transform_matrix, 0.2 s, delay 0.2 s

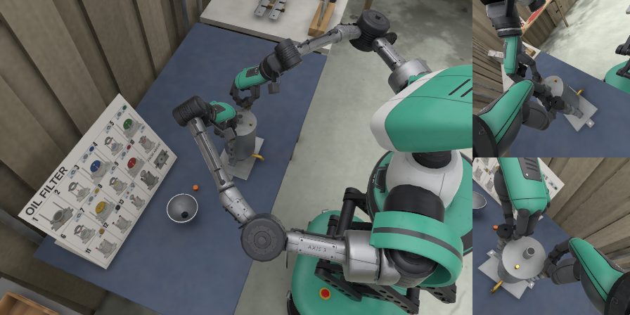R 556 -128 993, -1 2 -100, 99 16 0, 0, tips 26 51 116, 22 58 123, 6 63 124, -11 43 56, -22 42 51. L 571 -1 991, 1 -1 -100, 27 96 -1, 5, tips 15 -42 120, 20 -71 126, 6 -54 121, -10 -43 55, -22 -42 51. Base. Camera 320 527 1810, 20 -48 -85, -93 -37 -1
right matrix: -0.158 0.987 -0.007 0.556 0.987 0.158 0.024 -0.128 0.024 -0.003 -1.000 0.993; gripper: 0.000; thumb: 0.026 0.051 0.116; index: 0.022 0.058 0.123; middle: 0.006 0.063 0.124; ring: -0.011 0.043 0.056; little: -0.022 0.042 0.051
left matrix: -0.962 0.274 0.007 0.571 0.274 0.962 -0.009 -0.001 -0.009 -0.006 -1.000 0.991; gripper: 0.005; thumb: 0.015 -0.042 0.120; index: 0.020 -0.071 0.126; middle: 0.006 -0.054 0.121; ring: -0.010 -0.043 0.055; little: -0.022 -0.042 0.051
base: 0.000 0.000 0.000

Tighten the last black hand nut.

right matrix: 0.312 0.950 -0.008 0.550 0.950 -0.311 0.014 -0.130 0.011 -0.012 -1.000 0.994; thumb: 0.017 0.045 0.120; index: 0.022 0.054 0.123; middle: 0.006 0.054 0.122
left matrix: -0.955 0.297 0.000 0.561 0.297 0.955 0.000 0.004 0.000 0.000 -1.000 0.992; gripper: 0.000; thumb: 0.017 -0.050 0.117; index: 0.022 -0.054 0.122; ring: -0.011 -0.044 0.055; little: -0.021 -0.042 0.051
